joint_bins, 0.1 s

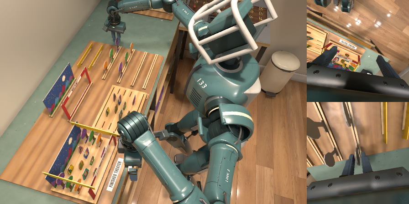R joints 102 60 -116 65 -77 78 -74, 512 -501 110, 0 0 -100, 97 -25 0, 19. L joints 123 71 -92 114 -67 112 -133, 350 327 328, 0 0 -100, 0 100 0, 110. Torso joints 374. Base. Camera 314 617 1046, -2 -58 -81, -100 -1 4

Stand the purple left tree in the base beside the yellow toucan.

128 128 128 127 128 128 128 0 128 128 128 128 128 128 128 255 128 128 128 128
